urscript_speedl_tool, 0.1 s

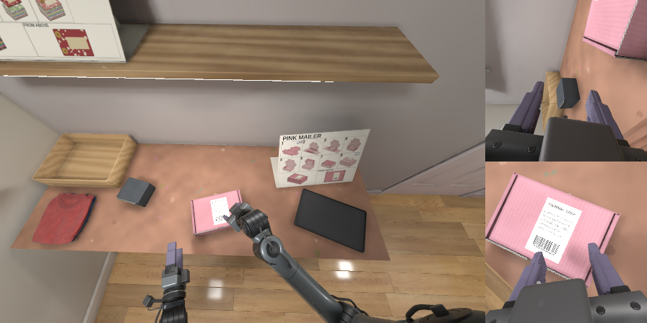R -42 729 169, -38 85 37, 68 -1 74, 60. L -248 713 29, -24 26 94, 5 97 -25, 60. Base. Camera 878, 0 87 49, 100 0 0

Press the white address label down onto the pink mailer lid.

speedl(in_tool([-0.030, 0.040, -0.061, -0.02, 0.18, 0.14]), a=5) # right
rq_move(93) # right
speedl(in_tool([-0.007, -0.015, -0.006, 0.00, 0.00, 0.00]), a=5) # left
rq_move(92) # left
set_base([0.000, 0.000, 0.00])
